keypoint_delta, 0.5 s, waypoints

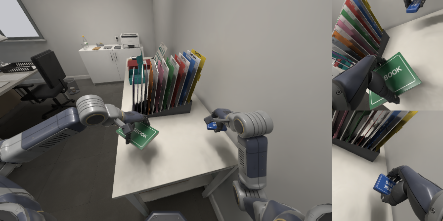R 240 406 359, 3 98 21, 11 -21 97, 51, tips 14 19 124, 21 85 126, 4 84 125, -13 85 122, -28 84 110. L -125 411 317, 1 100 0, -58 1 -82, 96, tips 15 16 122, 21 -111 122, 4 -110 123, -12 -110 119, -28 -102 103. Base. Head 0 41. Camera 1377, 0 66 75, 100 -1 0

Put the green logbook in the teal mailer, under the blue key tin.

R504501500500497515497503486t498522495i500496500m502484497r500495500l500500500 L504499500498500501498500501t499470505i500519505m500510501r501504501l500500500 B499505496 E500500
